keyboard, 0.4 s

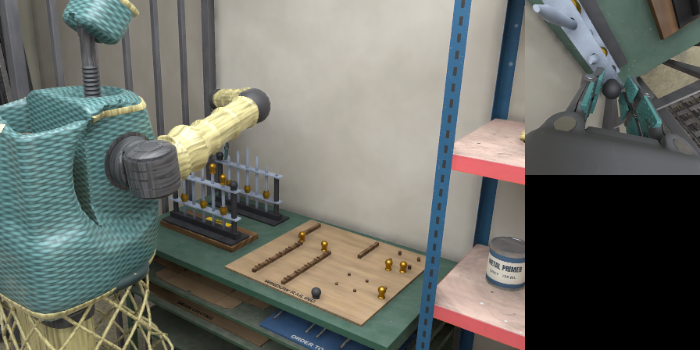R -175 696 2239, 0 100 0, -100 0 -4, 35. Base. Camera 915, 0 33 94, 100 0 0

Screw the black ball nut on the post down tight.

> e18 x20
